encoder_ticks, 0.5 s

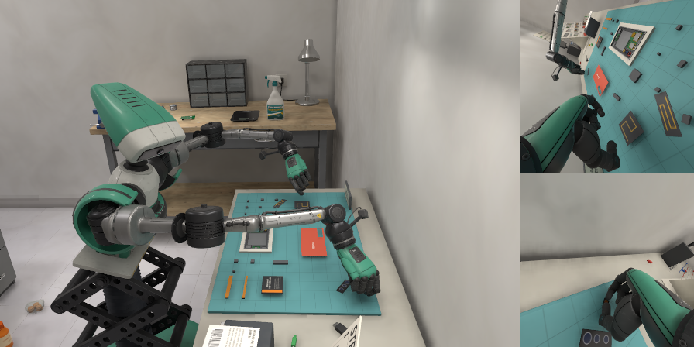R joints 114 20 -109 41 72 -75 76, 764 -286 18, -1 0 -100, 63 -77 0, 1, tips 17 34 107, 18 56 109, 7 44 65, -10 41 58, -21 40 53. L joints 112 60 -90 90 117 -58 -74, 625 212 69, 44 0 -90, 0 100 0, 31, tips 16 -15 108, 16 -79 109, 6 -43 74, -10 -40 66, -21 -39 59. Torso joints 140. Base. Camera 583 -1165 752, -8 91 -40, 100 6 -4
3348,2277,809,2516,2864,1196,2909,1,17,34,107,18,56,109,7,44,65,-10,41,58,-21,40,53,3327,2728,1025,3077,3379,1390,1208,31,16,-15,108,16,-79,109,6,-43,74,-10,-40,66,-21,-39,59,140,0,0,2048

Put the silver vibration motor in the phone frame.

3436,2338,785,2790,2879,1030,3166,0,18,41,103,20,50,105,7,45,63,-10,42,56,-21,42,50,3326,2727,1025,3075,3380,1390,1207,31,15,-15,109,16,-79,109,6,-43,74,-10,-41,67,-22,-39,59,140,0,0,2048
